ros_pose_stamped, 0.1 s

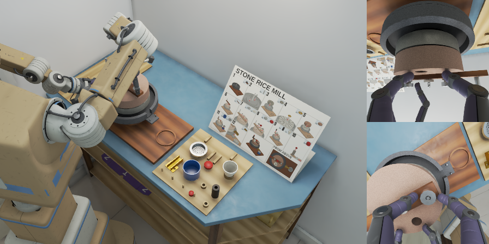R 479 -254 221, 2 -3 -100, -89 -46 -1, 35, tips 0 -26 146, 0 25 147. L 461 -146 200, 55 -60 -58, 73 68 0, 50, tips 0 34 146, 0 -33 146. Base. Camera -493 -644 1229, 63 13 -77, 20 -98 0
right_pose: {position: {x: 0.4791, y: -0.2542, z: 0.2209}, orientation: {x: 0.853, y: -0.521, z: 0.019, w: 0.008}}
right_gripper: {position: 0.0349}
right_thumb: {thumb_x: 0.0000, thumb_y: -0.0262, thumb_z: 0.1464}
right_index: {index_x: 0.0000, index_y: 0.0253, index_z: 0.1467}
left_pose: {position: {x: 0.4605, y: -0.1458, z: 0.1997}, orientation: {x: 0.356, y: 0.815, z: -0.183, w: 0.420}}
left_gripper: {position: 0.0503}
left_thumb: {thumb_x: 0.0000, thumb_y: 0.0338, thumb_z: 0.1461}
left_index: {index_x: 0.0000, index_y: -0.0331, index_z: 0.1465}
base: {forward: 0.0000, left: 0.0000, turn_left: 0.000}

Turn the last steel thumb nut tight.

right_pose: {position: {x: 0.4786, y: -0.2546, z: 0.2212}, orientation: {x: 0.951, y: -0.307, z: 0.016, w: 0.012}}
right_gripper: {position: 0.0345}
right_index: {index_x: 0.0000, index_y: 0.0251, index_z: 0.1468}
left_pose: {position: {x: 0.4605, y: -0.1457, z: 0.1982}, orientation: {x: 0.357, y: 0.815, z: -0.183, w: 0.418}}
left_gripper: {position: 0.0522}
left_thumb: {thumb_x: 0.0000, thumb_y: 0.0335, thumb_z: 0.1463}
left_index: {index_x: 0.0000, index_y: -0.0341, index_z: 0.1467}
